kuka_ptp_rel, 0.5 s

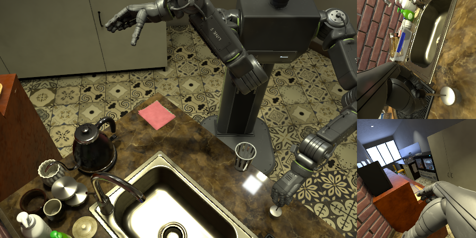R joints 92 -16 36 111 85 75 -126, 383 -503 1339, 64 -60 -48, -68 -73 0, 81, tips 13 -10 103, 18 89 104, 3 90 105, -11 90 102, -24 88 86. L joints 73 14 -74 69 60 -52 -19, 660 -26 914, 36 13 -92, -40 92 -3, 12, tips 12 -25 105, 20 -52 105, 5 -47 105, -8 -34 56, -18 -33 50. Torso joints 690. Camera 1058 -353 1847, -61 0 -79, 0 100 0

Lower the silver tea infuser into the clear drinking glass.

L: GRIP(0.0)
L: SET_thumb({thumb_x 0.4, thumb_y -3.5, thumb_z -0.9})
L: SET_index({index_x -0.4, index_y 2.3, index_z -0.3})
L: SET_ring({ring_x 0.0, ring_y 0.0, ring_z -3.5})
L: SET_little({little_x 0.6, little_y 0.0, little_z -3.7})
